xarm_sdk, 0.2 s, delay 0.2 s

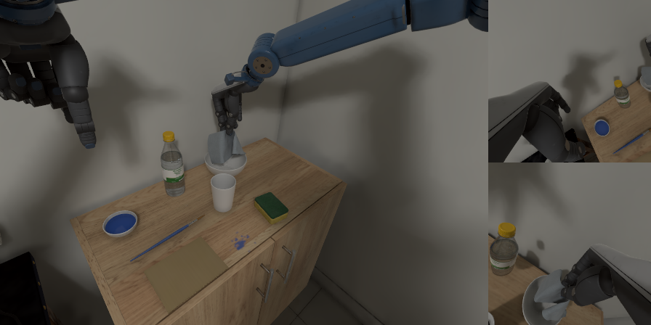R 933 -367 982, -1 0 -100, 100 0 -1, 0, tips 21 54 178, 31 73 179, 6 70 178, -17 69 173, -39 73 155. L 831 44 1157, 0 0 -100, -100 0 0, 53, tips 22 -15 177, 21 -117 178, 9 -62 106, -14 -57 94, -30 -55 85. Camera 369 98 1362, 58 -57 -58, -67 -74 6
right.set_servo_cartesian([933.3, -367.1, 981.5, -179.3, 0.1, 89.9])
right.set_gripper_position(0)
right.move_thumb(21.5, 54.3, 178.2)
right.move_index(30.6, 72.5, 178.6)
right.move_middle(5.7, 69.9, 177.7)
right.move_ring(-17.5, 69.5, 172.9)
right.move_little(-39.5, 73.0, 155.1)
left.set_servo_cartesian([831.2, 44.2, 1156.6, 179.9, 0.2, -90.0])
left.set_gripper_position(327)
left.move_thumb(21.7, -15.5, 176.7)
left.move_index(21.4, -116.7, 178.1)
left.move_middle(8.8, -61.9, 105.7)
left.move_ring(-13.8, -57.2, 93.9)
left.move_little(-29.8, -55.2, 84.7)

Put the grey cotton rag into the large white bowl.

right.set_servo_cartesian([935.7, -360.2, 899.5, -180.3, -0.1, 89.8])
right.move_thumb(22.4, 71.9, 172.9)
right.move_index(29.3, 62.8, 176.1)
right.move_middle(5.9, 67.5, 176.6)
right.move_little(-39.3, 73.5, 155.1)
left.set_servo_cartesian([831.3, 43.6, 1156.7, 179.9, 0.1, -90.0])
left.move_thumb(21.7, -15.7, 176.7)
left.move_index(21.4, -116.9, 178.1)
left.move_middle(8.6, -61.8, 106.3)
left.move_ring(-13.9, -57.7, 93.7)
left.move_little(-29.5, -55.2, 84.7)
